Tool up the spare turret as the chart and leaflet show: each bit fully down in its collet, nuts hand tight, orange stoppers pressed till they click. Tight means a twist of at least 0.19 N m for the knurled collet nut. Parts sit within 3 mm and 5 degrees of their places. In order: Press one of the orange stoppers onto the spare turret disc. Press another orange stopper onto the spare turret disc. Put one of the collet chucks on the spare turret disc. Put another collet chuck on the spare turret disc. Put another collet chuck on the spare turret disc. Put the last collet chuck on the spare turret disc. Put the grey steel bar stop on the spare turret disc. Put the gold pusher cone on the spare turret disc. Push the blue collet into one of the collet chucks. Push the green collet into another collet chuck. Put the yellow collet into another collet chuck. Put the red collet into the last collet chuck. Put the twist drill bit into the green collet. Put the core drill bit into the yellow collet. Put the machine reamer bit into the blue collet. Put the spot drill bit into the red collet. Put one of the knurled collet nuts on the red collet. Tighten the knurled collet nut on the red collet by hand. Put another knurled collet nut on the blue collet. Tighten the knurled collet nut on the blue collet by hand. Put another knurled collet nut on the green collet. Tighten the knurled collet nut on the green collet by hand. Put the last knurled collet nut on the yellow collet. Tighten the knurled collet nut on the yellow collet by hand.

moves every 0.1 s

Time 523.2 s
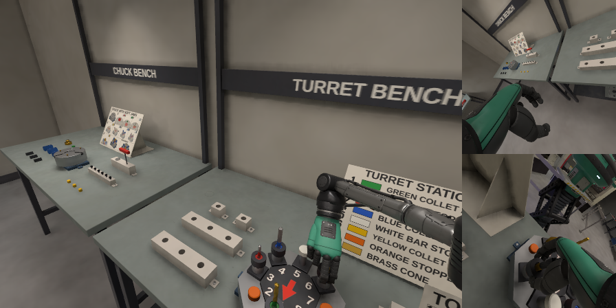C523 R561626354501600501463501407034t515521624i524571625m506570625r490543556l478542551e585557301 L384562322499600499516499401044t515483625i524424625m506424625r490459566l478461559e372544220 E492522

R500500499
hold
hold
R500500500500509500500
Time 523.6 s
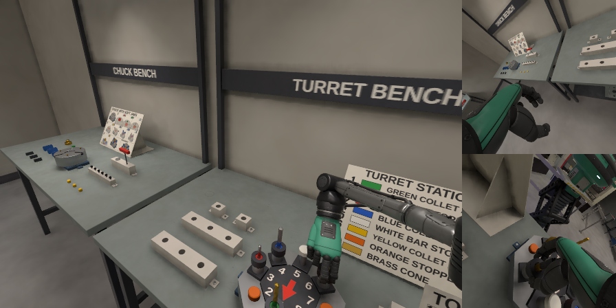C523 R561626353501600501463501407034t515521625i525570625m506569625r490543556l478542551e585557301 L384562322499600499516499401044t515483625i524424625m506424625r490459566l478461559e372544220 E492522

R500500501500520500500e511498495
R500501501500536500500
R501501501501548500500
R502501502501555500500e544499470
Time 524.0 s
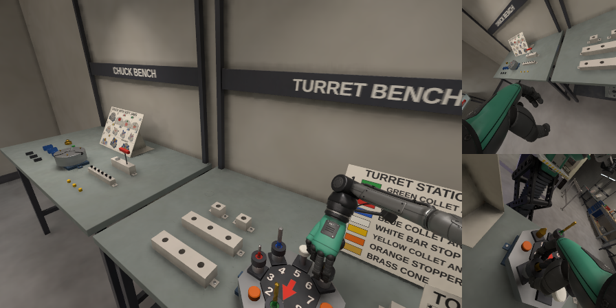C523 R561626354502600500425502433034t515521625i525570625m506570625r490543556l478542551e594557296 L384561322499600499516499401044t515483625i524424625m506424625r490459566l478461559e372544220 E492522

R502501502501556500500
R502501502501557501500
R503501502502556501500e538489461
R503501501501554500500
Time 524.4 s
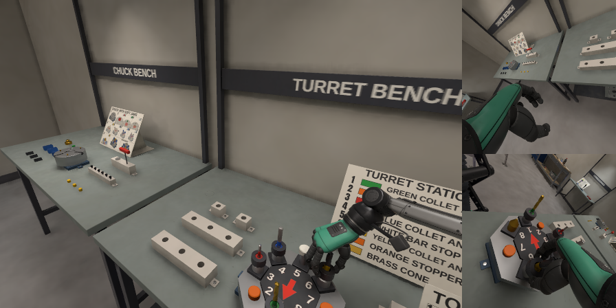C523 R562625354502600499400502508034t516521625i525571625m506570625r490543556l478542551e611554281 L384561322499600499516499401044t515483625i524424625m506424625r490459566l478461559e372544221 E492522

R504501501501551500500
R504501501501546500500
R503501501501540500500
R503501500501536500500
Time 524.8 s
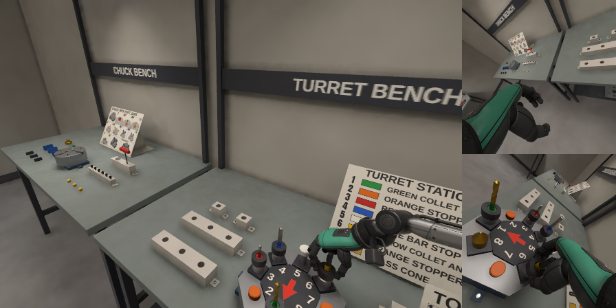C523 R562626354500600498426502567034t516521625i525571625m506570625r490543556l478542551e619550271 L384561322499600499516499401044t515483625i524424625m506424625r490459566l478461559e372544221 E492522

R503501500501535499500
R503501500501535499500
R503501500501535499500
R503501500500538500500
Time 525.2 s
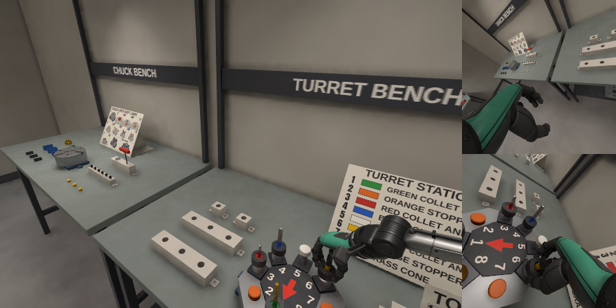C523 R562626354500600499467501595034t516521625i525571625m506570625r490543556l478542551e620549268 L384561321499600499516499401044t515483625i524424625m506424625r490459566l478461559e372544221 E492522

R503501500500544500500
R503501500501550499500
R502501499501554499500t501519495i497490498m499492498
R502500499500556500500e476513532
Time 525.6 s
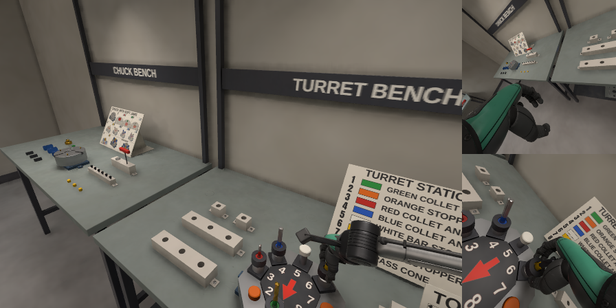C523 R563626354499600500534501594034t516521625i525571626m506569625r490543556l478542551e616554274 L384561321499600499516499401044t515483625i524424625m506424625r490459566l478461559e372544221 E492522

R501500499500556500500
R501500499500556499500
R500501498500557499500e464515532
R500500498499557499500
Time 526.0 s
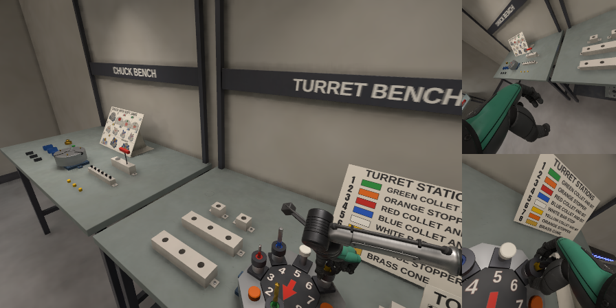C523 R563626353498600501592501540034t517521624i524570626m506569625r490543556l478542551e603560287 L384562322499600499516499401044t515483625i524424625m506424625r490459566l478461559e372544220 E492522

R500500498499556500500
R500501498500553500500e467513520
R500500498500544500500e475503516
R500500499499532500500e483495512
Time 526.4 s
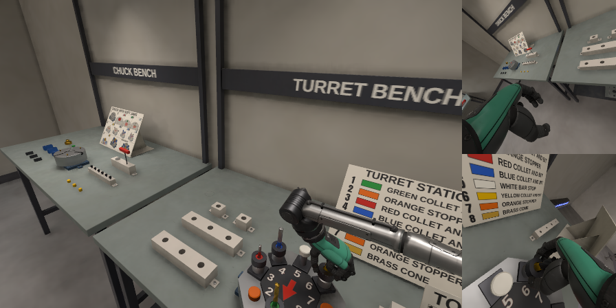C523 R562626353499600502596501474034t516520624i524570626m505568625r490543556l478542551e591564296 L384562321499600499516499401044t515483625i524424625m506424625r490459566l478461559e372544220 E492522

R501500499499517500500
hold
hold
R500500499500498500500t500514498i499494499m501496499
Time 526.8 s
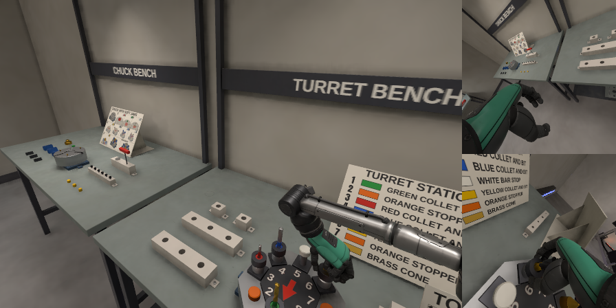C523 R562626353500600501588501453034t516520624i523570625m505568625r490543556l478542551e588563297 L384562321499600499516499401044t515483625i524424625m506424625r490459566l478461559e372544220 E492522

R500500500500495500500t500504500i500498500m500499500
R500500500500489501500t500499500i500501500m500501500
R501500500500482501500t500499500i500501500
R501500500500468500500t499499500i500502500m500502500e518491492
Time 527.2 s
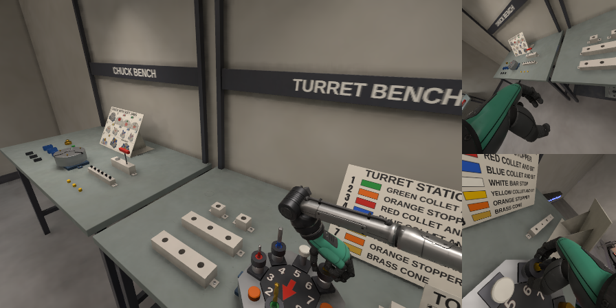C523 R562626353499600501594501466038t516518625i524571626m506569625r490543556l478542551e590562297 L384561322499600499516499401044t515483625i524424625m506424625r490459566l478461559e372544220 E492522

R501500501500455500500t500498500i500503500m500503500
R501500500500447500500t499497500i500504500m500504500
R502500500499445500500t500498499
R501500501499445500500t500500499i500502500m500503500r500499502l500499502e534484474
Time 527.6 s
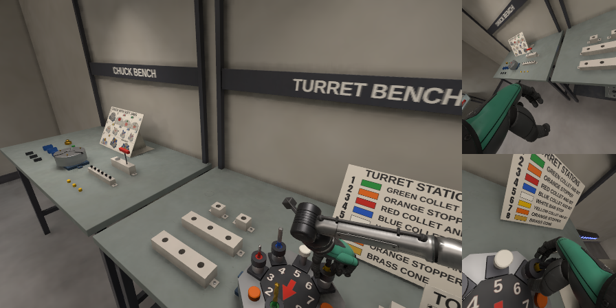C523 R563626353499600500593501536044t516515625i524575626m506573625r490543556l478542551e602558289 L384561322499600499516499401044t515483625i524424625m506424625r490459566l478461559e372544220 E492522

R501500501500446501500t500502500m500502500r500499504l500499503
R500499501500446501500r500499503l501498506
R500499501500446501500m501501500r500499506
R500500501500445500500t499502500r500499505l500500503
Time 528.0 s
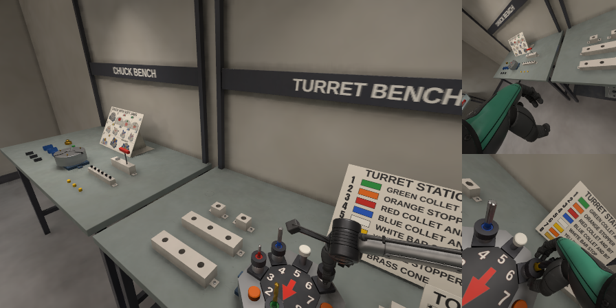C523 R563626354500600499541501591044t516517625i524576626m506575625r490541560l479539556e614552277 L384561322499600499516499401044t515483625i524424625m506424625r490459566l478461559e372544220 E492522

R500500501500446501500r500499505l500500502
R500500501500452501500r500500502l500500502e511488483
R500499502500459501500r500500501
R500499502500463501500r500500501
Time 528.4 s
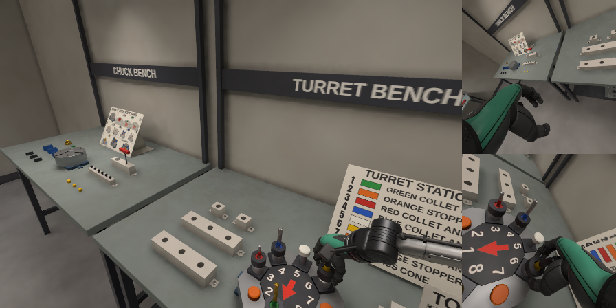C523 R563627354501600498480502598043t515518625i524576626m507576625r490541565l478539558e619548269 L384561322499600499516499401044t515483625i524424625m506424625r490459566l478461559e372544220 E492522

R500500501500464501500l501500501
R500499501500466501500
R500499502499466501500
R500499501499463501500
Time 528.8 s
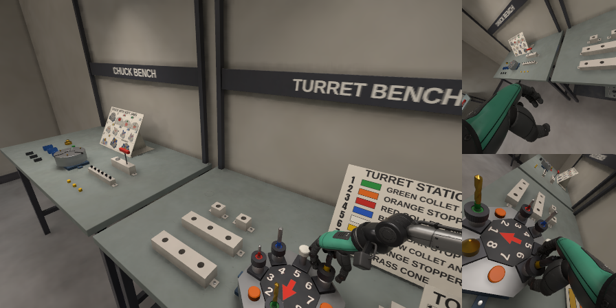C523 R563627354502600499430502571043t515518625i524576626m507576625r490541566l479539559e619548271 L384561322499600499516499401044t515483625i524424625m506424625r490459566l478461559e372544220 E492522

R498499501500460501500
R498499501500457501500
R498500500499451501500e477509531
R498500499499447501500
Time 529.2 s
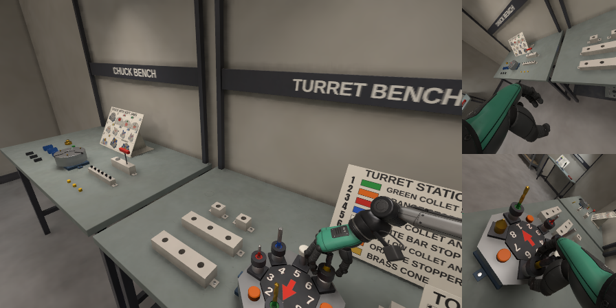C523 R562626354501600499404502527043t515518625i524576626m507576625r490541566l479539559e612552280 L384561322499600499516499401044t515483625i524424625m506424625r490459566l478461559e372544220 E492522

R498499500500446500500
R499500499500446500500
R499500499499445499500e455504537
R499500498499445499500
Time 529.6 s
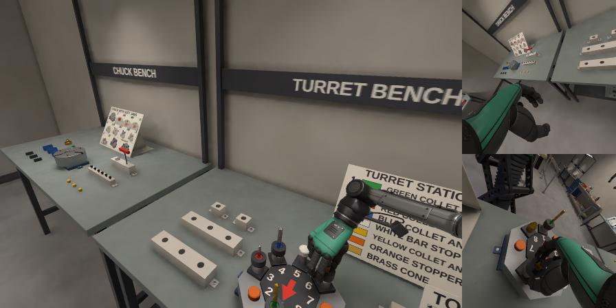C523 R561627354500600501418500443043t515518625i524576626m507576625r490541566l479539559e597555294 L384561322499600499516499401044t515483625i524424625m506424625r490459566l478461559e372544220 E492522

R500498499500445499500e457497528
R501499499500445498500
R501498499500445498500
R501500499499450498500
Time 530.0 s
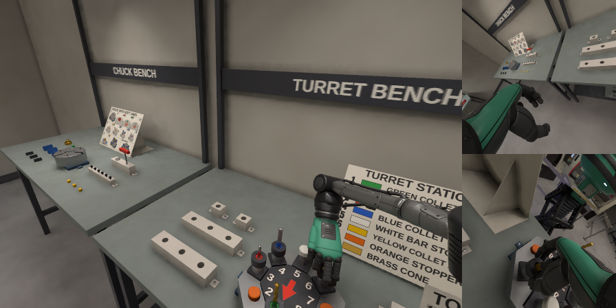C523 R561626353499600502483501402044t515517625i524576626m507576625r490541566l479539559e583554302 L384562322499600499516499401044t515483625i524424625m506424625r490459566l478461559e372544220 E492522

R501499499500460498500e490493506
R501500500500472498500
R502499500500486499500
hold
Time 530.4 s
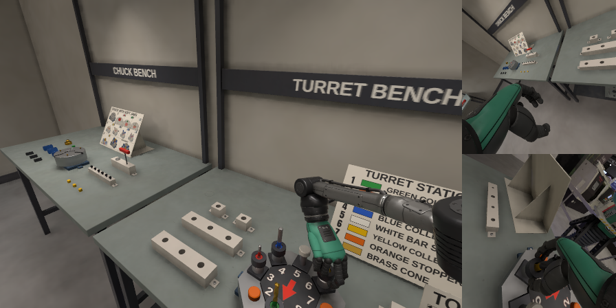C523 R561626353500600501524501403044t515517625i524576626m507576625r490541566l479539559e580552304 L384562322499600499516499401044t515483625i524424625m506424625r490459566l478461559e372544220 E492522

hold
hold
R500500500500502499500i500494500m500496500
R500500500500505499500m500495500
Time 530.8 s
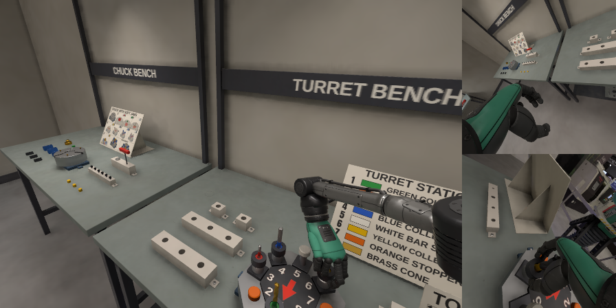C523 R562626353500600501524501403043t515517625i524575626m507575625r490541566l479539559e580552304 L384561322499600499516499401044t515483625i524424625m506424625r490459566l478461559e372544220 E492522

R500500500500510500500i500494500m500495500
R500500500501516500500i500493500m500495500
R500500500501531500500i500498500m500495500
R500500501501545500500i500499499m500495500e513503495
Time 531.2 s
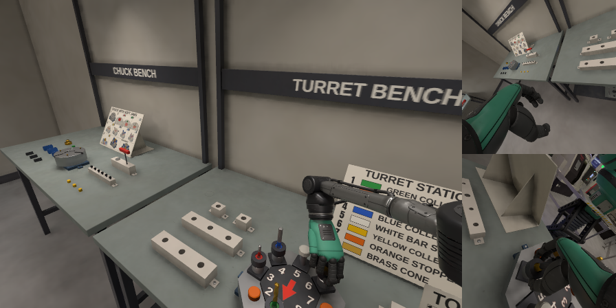C523 R561626353501600501489501401038t514517625i524569626m507569626r490541566l479539559e581554303 L384561322499600499516499401044t515483625i524424625m506424625r490459566l478461559e372544220 E492522

R500500502500553500500t501506499i499495498m500499499
R500500502501555501500t502514498i499492498m499495498r500500498l500500498
R501501502501555501500t502520496i499488497m499492496r500500497
R502500502501554501500m499491497l500500497e543496472
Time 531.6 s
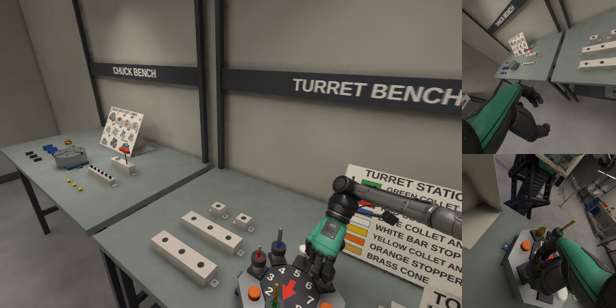C523 R561626354502600500423501437034t514520624i525569625m506569625r490541564l479539558e593555297 L384561322499600499516499401044t515483625i524424625m506424625r490459566l478461559e372544220 E492522

R502500502501554500500i498488497m500491497r500500497
R502500502501555500500r500500497l501501498
R503500502501555501500l501501498
R504500502502554501500r500500497l500501498e534488462
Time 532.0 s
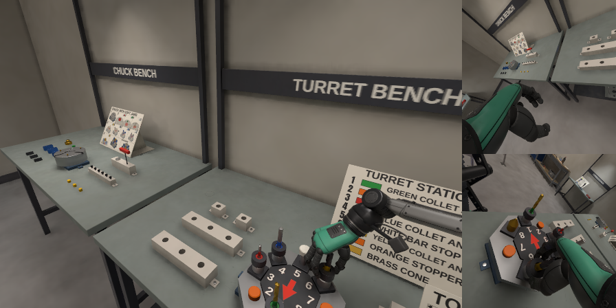C523 R561626354501600498400501509034t514520624i525569625m506569625r490541561l479540555e609552284 L384561322500600499516499401044t515483625i524424625m506424625r490459566l478461559e372544220 E492522

R504500501502551500500e526487469
R504500501501547499500i498487497r500501497l500500498e520489472
R504501501501542500500e514490479
R504501500501538500500r500501498l500501498
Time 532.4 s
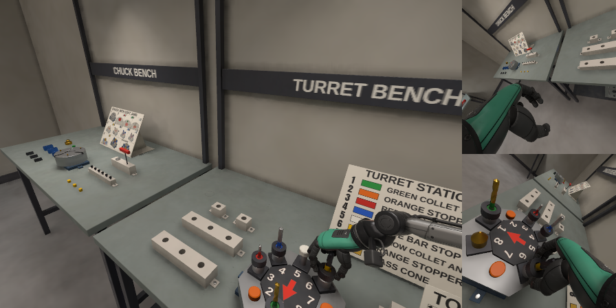C523 R562626354501600498422502562034t515520624i525569625m506569625r490541558l479541553e618548273 L384562322499600499516499401044t515483625i524424625m506424625r490459566l478461559e372544220 E492522

R503500499501535499500
R503501499501535499500r499501499
R503501499501536499500
R503500499501537499500
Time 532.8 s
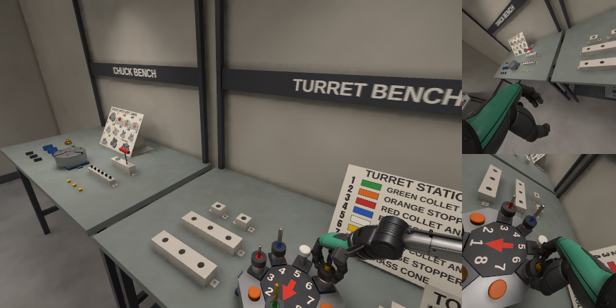C523 R562626354500600498462501593034t515520624i525569626m506569625r490542557l478542552e620547269 L384562322499600499516499401044t515483625i524424625m506424625r490459566l478461559e372544220 E492522

R503500499501541499500
R503500499501547499500
R502500499501552499500
R501500498500555499500
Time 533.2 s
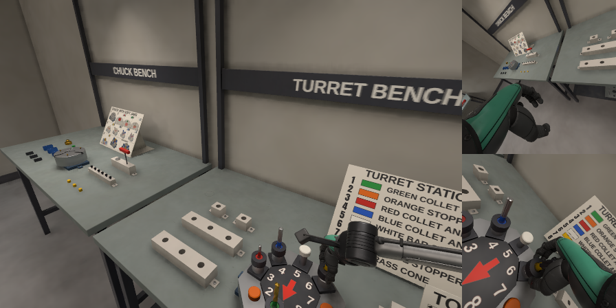C523 R563627354499600499536501593034t515520624i525569626m506568625r490542557l478542552e616549275 L384561322499600499516499401044t515483625i524424625m506424625r490459566l478461559e372544220 E492522

R501500498500555500500e474508534
R501500498500554500500
R500499498500554499500
R500499498500555499500
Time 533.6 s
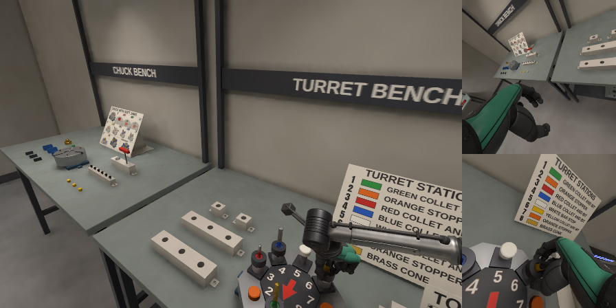C523 R563627353498600501591502541034t515519624i525569626m506568625r490542557l478542552e605553288 L384561321499600499516499401044t515483625i524424625m506424625r490459566l478461559e372544220 E492522

R499499498500555499500
R499499498500554499500e466511522
R499499498499549500500
R499499499500538500500
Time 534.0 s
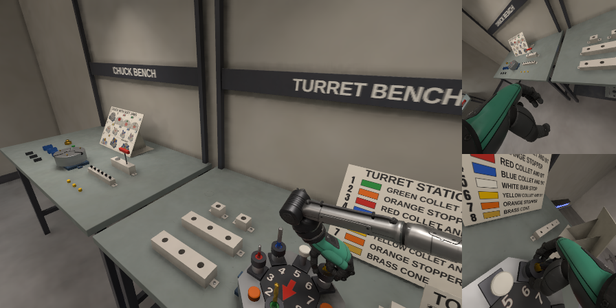C523 R562627353499600501595501468034t515519624i525568626m506568625r490542557l478542552e591559297 L384561321499600499516499401044t515483625i524424625m506424625r490459566l478461559e372544220 E492522

R499499499500525500500
R499499499500512500500
hold
hold
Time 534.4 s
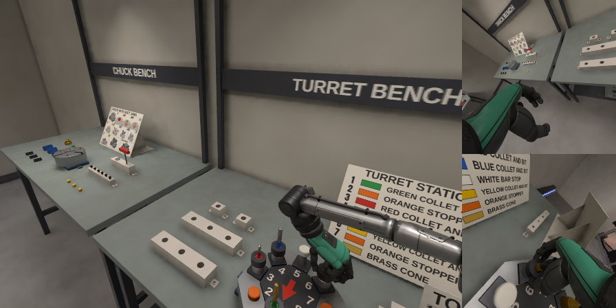C523 R562627353499600501588501453034t515519624i525568626m506568625r490542557l478542552e588561298 L384561321499600499516499401044t515483625i524424625m506424625r490459566l478461559e372544220 E492522

R500499500500497500500t502515497i497490498m500494498r500501499l500500499
R500499500500495500500t501506499i499496499m500498499l500500499
R500499500500490500500t500499500i500501500m500501500r500499500l500500501
R500499500500483500500m500501500r500499501l500500501
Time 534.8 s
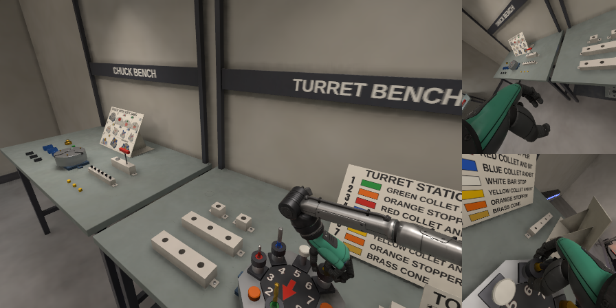C523 R562627353499600501592501460036t516518624i525570626m506569625r490543556l478542551e589560298 L384561322499600499516499401044t515483625i524424625m506424625r490459566l478461559e372544220 E492522

R501499500500468500500t499498500i500501500m500502500e517490493
R502500501500454500500t499498500i500502500m500502500
R502500501500447500500t499496500i500504500m500504500
R502499500500446500500m500503500
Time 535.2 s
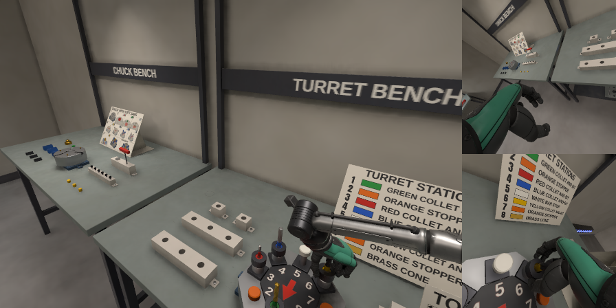C523 R563627353499600500596501527043t515515624i525573626m506572625r490542557l478542552e598556293 L384561322499600499516499401044t515483625i524424625m506424625r490459566l478461559e372544220 E492522

R501499500500446500500t500499500i500504500m500504500r500500502l500500501e534486473
R501500501500446500500t500503500i499502500l501497503
R501500502500446500500r500499506l501499503
R501500501500446501500r500500504
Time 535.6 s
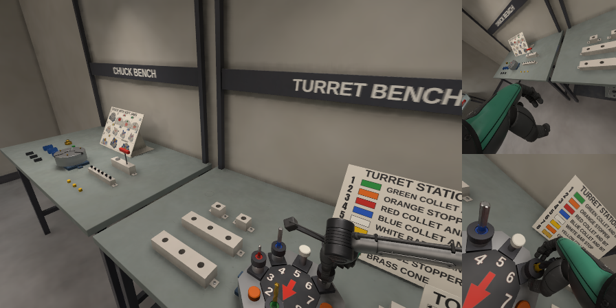C523 R563627354500600499549501587045t515516624i524576626m506575625r490541561l478540555e611551281 L384561322499600499516499401044t515483625i524424625m506424625r490459566l478461559e372544220 E492522

R500500501500446501500r500500503l501499503
R501500501500447501500t500501500r500500502l501498503
R501500501500453501500r500500502e511489483
R501500501500459501500r500500502l500500502
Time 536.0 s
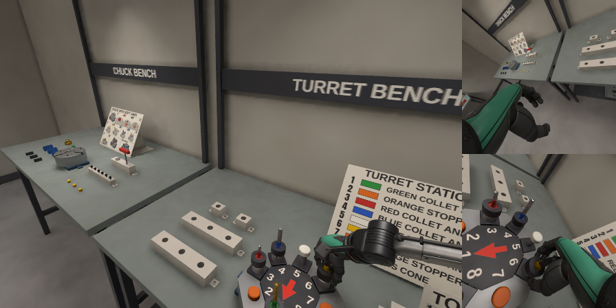C523 R563627354501600498487502599044t515517624i524576626m506575625r490541564l479538558e619548271 L384561322499600499516499401044t515483625i524424625m506424625r490459566l478461559e372544220 E492522

R500499501500462501500r500500502
R500500501499465501500
R500499502500467501500r500499501l500500501
R500500502500467501500
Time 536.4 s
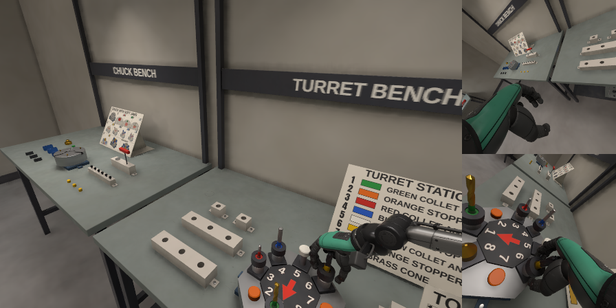C523 R562627354501600499435501576044t515517624i524576626m506575625r490541566l478539559e619546270 L384561322499600499516499401044t515483625i524424625m506424625r490459566l478461559e372544220 E492522

R500500501500465501500
R499499501499462501500e489503518
R498499500499459500500
R498498501500453500500
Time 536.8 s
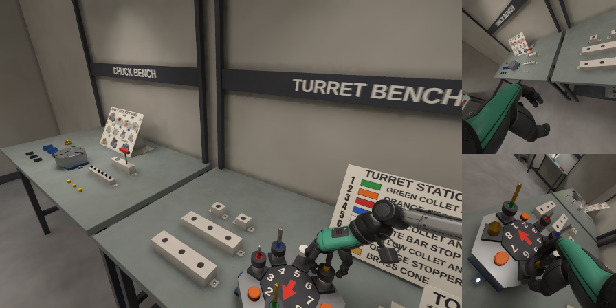C523 R562627354501600499407502538044t515517624i524576626m506575625r490540566l478539560e615548277 L384561322499600499516499401044t515483625i524424625m506424625r490459566l478461559e372544220 E492522

R499501499500448500500
R498500499499446501500e466509536
R498500499499446500500
R499499499499445500500
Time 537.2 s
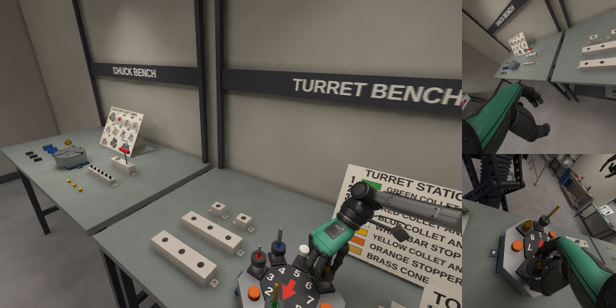C523 R561627354501600500407501464044t515517624i524576626m506575625r490540566l478539560e602552291 L384561321499600499516499401044t515483625i524424625m506424625r490459566l478461559e372544220 E492522

R500499499499445499500
R500499498500445499500e457500528
R500499498500446499500
R501499499500446498500
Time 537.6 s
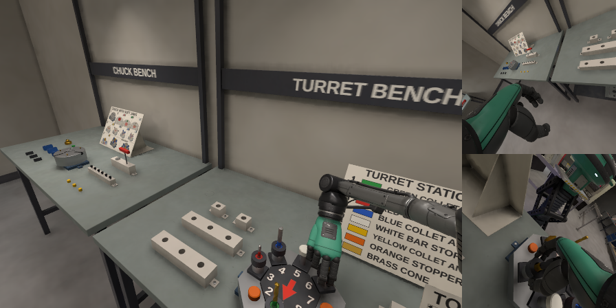C523 R561626353499600501469501405044t515517624i524576626m506575625r490540566l478539560e586553301 L384561321499600499516499401044t515483625i524424625m506424625r490459566l478461559e372544220 E492522

R501500499500448498500
R501499500500457498500t500501500e487493506
R502499500500469498500
R502499500500483498500
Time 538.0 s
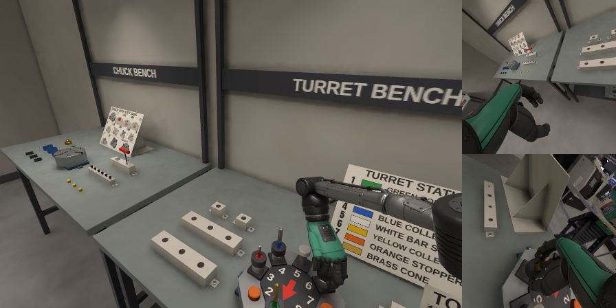C523 R562627353500600501523501403044t515517624i524576626m506575625r490540566l478539560e580551304 L384561322499600499516499401044t515483625i524424625m506424625r490459566l478461559e372544220 E492522

hold
hold
R500500500500502500500i500495500m500497500
R500500500500505500500i500494500m500495500
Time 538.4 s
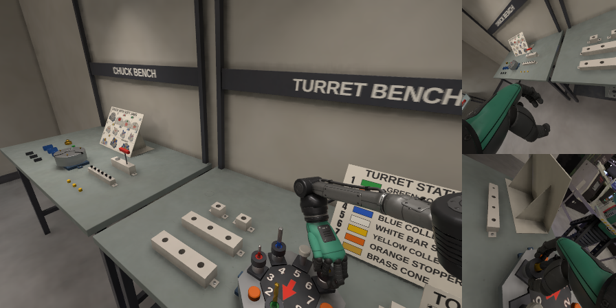C523 R561627353500600501524501403042t515517624i524573626m506574625r490540566l478539560e580551304 L384561322499600499516499401044t515483625i524424625m506424625r490459566l478461559e372544220 E492522

R500500500500510500500i500493500
R500500500500517500500i500493500m500495500
R500500501501531500500i500498499m500495500
R500500501501545500500m500495500e514503494
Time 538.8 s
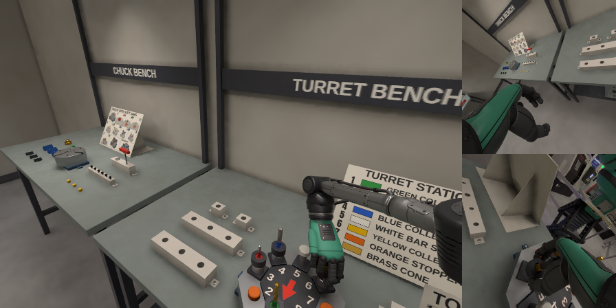C523 R561627353501600501490501401038t515517625i525570626m506569626r490540566l478539560e580553304 L384561322499600499516499401044t515483625i524424625m506424625r490459566l478461559e372544220 E492522

R500500501501553500500t500504500i499494499m500499500
R501500502500555500500t501512498i499491499m500496498r500500498l501501498
R501500503501555501500t502519497i498488498m500492497r500500497e539499478
R501500503501554501500t502519496i498487497m500490496l501501497
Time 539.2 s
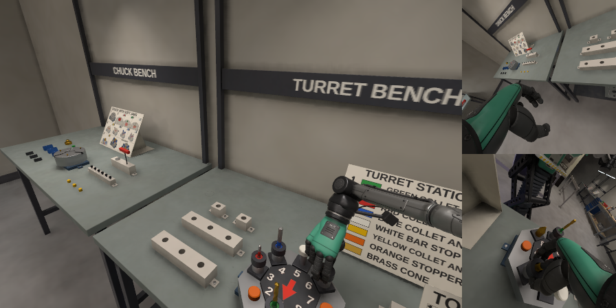C523 R561627354502600500423501437034t514520624i525569626m506569626r490540564l479540558e592554298 L384561322499600499516499401044t515483625i524424625m506424625r490459566l478461559e372544221 E492522

R502500502501554500500r500500497
R503500502501555500500r500500497l500500498e543492464
R503500502502555500500l500500498
R504500502502554500500t502517496r500500497l500500498
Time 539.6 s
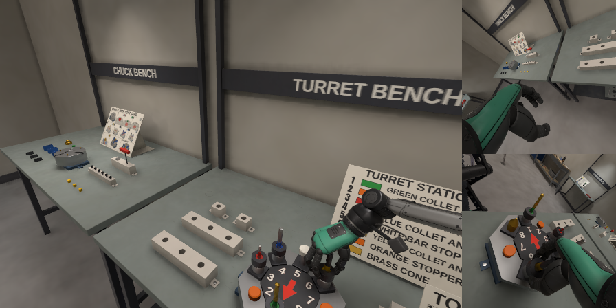C523 R562627354502600499400502509034t515520624i525569626m506569625r490540561l479540555e609551284 L384561322500600499516499401044t515483625i524424625m506424625r490459566l478461559e372544220 E492522

R504500502502550500500
R504500501502545500500r500501497l500501498e519487475
R504500501502541500500
R504500501501537500500
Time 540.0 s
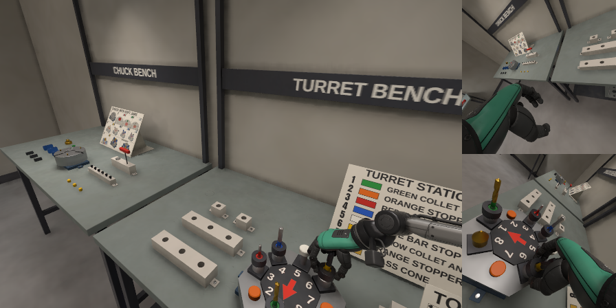C523 R562626354500600498425501567034t516520624i525569626m506569625r490541558l478541553e618546273 L384561321499600499516499401044t515483625i524424625m506424625r490459566l478461559e372544221 E492522

R504500500501534499500r500501498l500501498
R503501500501533499500
R503501499501535499500
R503500499500536499500r499501499
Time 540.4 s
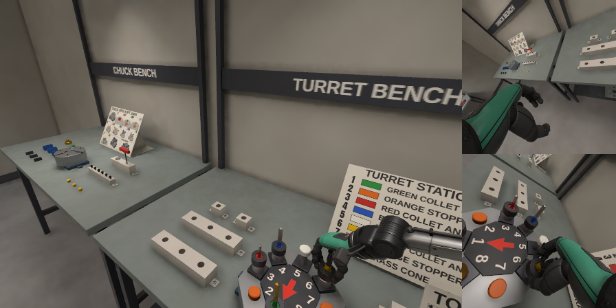C523 R562626354499600498466501594034t516520624i525569626m506569625r490542556l478542551e620545270 L384561321499600499516499401044t515483625i524424625m506424625r490459566l478461559e372544220 E492522

R503500499500538499500
R503500499501544499500
R503500499501551499500
R502500498501554499500
